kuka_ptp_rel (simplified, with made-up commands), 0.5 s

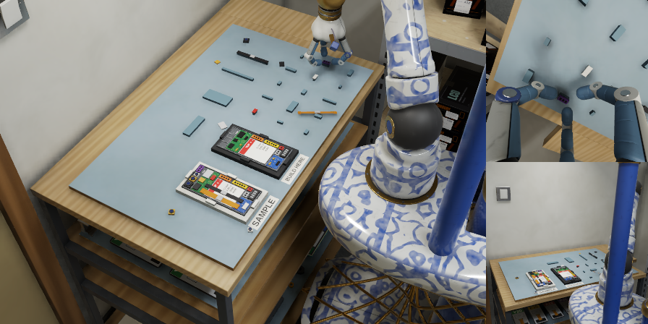R joints 55 31 6 105 -4 46 -45, 354 -346 44, 0 1 -100, 100 -4 0, 32, tips 0 -24 133, 21 12 133, -21 12 133. Torso joints 486. Base. Camera -15 966 1120, 29 -61 -74, -91 -40 -3

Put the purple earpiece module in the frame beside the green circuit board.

PTP_REL {A1 -0.01, A2 2.77, A3 -1.41, A4 -3.08, A5 0.62, A6 0.08, A7 2.66}
GRIP(32.1)
